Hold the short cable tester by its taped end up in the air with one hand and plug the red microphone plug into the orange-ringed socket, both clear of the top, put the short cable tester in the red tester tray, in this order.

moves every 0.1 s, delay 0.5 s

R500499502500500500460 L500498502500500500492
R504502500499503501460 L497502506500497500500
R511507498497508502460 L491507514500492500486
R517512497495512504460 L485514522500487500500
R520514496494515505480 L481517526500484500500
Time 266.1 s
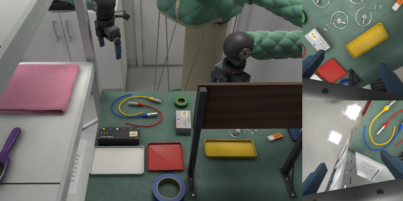C544 R455677503500600500565500424110e382643604 L562678431500600500565500424110e678643478

R523517495493517505500 L479520530500482500500
R525518494492519506500 L477521532500481500500e488491486
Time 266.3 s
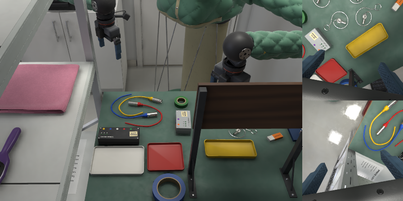C544 R455677503500600500565500424102e382643604 L562678431500600500565500424103e678643478

R525520494492520506500 L477522533500481501500e486487485
R527520494491520506500e517511476 L476522533500480501500
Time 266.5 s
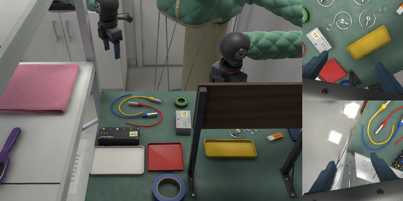C544 R458680502498600498559499419060e383644603 L560681434500600500571500429096e677642478

R526520495492519506500e515495474 L477523534500480500500
R523520496493517505500e515494475 L477523533500481500500
